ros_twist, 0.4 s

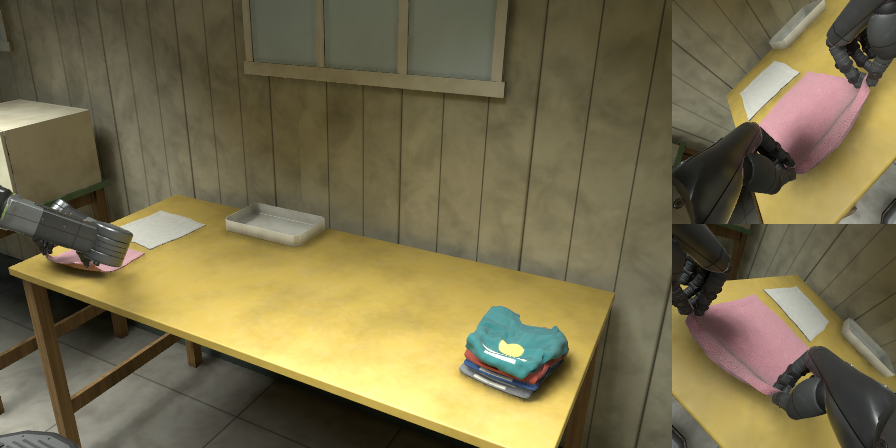R 396 -100 55, -2 3 -100, 98 22 -1, 0, tips 17 37 125, 22 52 126, 7 51 125, -13 47 122, -28 49 109. L 392 90 55, -2 -2 -100, -97 26 1, 0, tips 16 -37 125, 22 -51 126, 4 -48 125, -13 -47 122, -27 -49 109. Base. Camera -725 -1627 905, 79 46 -39, 50 -87 -2

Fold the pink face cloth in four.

right_twist: {linear: {x: 0.059, y: -0.002, z: 0.054}, angular: {x: 0.01, y: 0.16, z: 0.00}}
right_gripper: {position: 0.000}
right_thumb: {thumb_x: 0.000, thumb_y: 0.000, thumb_z: 0.000}
right_index: {index_x: 0.000, index_y: 0.000, index_z: 0.000}
right_middle: {middle_x: 0.000, middle_y: 0.000, middle_z: 0.000}
right_ring: {ring_x: 0.000, ring_y: 0.000, ring_z: 0.000}
right_little: {little_x: 0.000, little_y: 0.000, little_z: 0.000}
left_twist: {linear: {x: 0.061, y: -0.001, z: 0.053}, angular: {x: 0.00, y: 0.17, z: -0.01}}
left_gripper: {position: 0.000}
left_thumb: {thumb_x: 0.000, thumb_y: -0.001, thumb_z: -0.002}
left_index: {index_x: 0.000, index_y: 0.000, index_z: 0.000}
left_middle: {middle_x: 0.000, middle_y: 0.000, middle_z: 0.000}
left_ring: {ring_x: 0.000, ring_y: 0.000, ring_z: 0.000}
left_little: {little_x: 0.000, little_y: 0.000, little_z: 0.000}
cmd_vel: {linear: {x: 0.000, y: 0.000}, angular: {z: 0.000}}
